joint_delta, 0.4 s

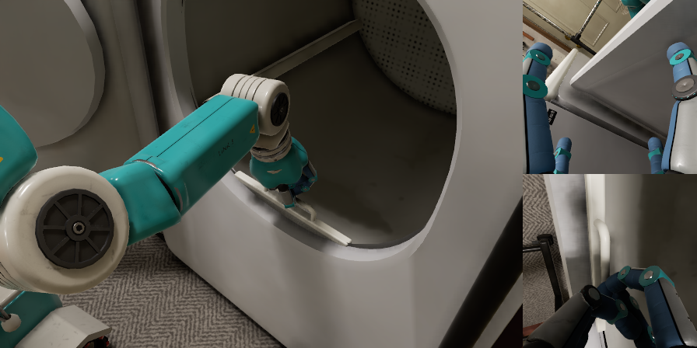R joints 13 33 1 85 26 -68 58, 470 -487 417, 34 -11 -93, 51 -81 28, 0, tips 0 23 85, 4 0 114, 0 8 115, -4 0 114. L joints 42 24 0 112 -65 86 -138, 393 92 873, -30 -95 -7, -94 31 -13, 126, tips 0 73 123, 73 0 123, 0 -73 123, -73 0 123. Torso joints 198. Camera -7 -708 927, 64 37 -67, 51 -86 1

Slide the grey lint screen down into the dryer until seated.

R510487490445495538486500t500500500i486500487m500485488r514500486 L503499498497499500500500
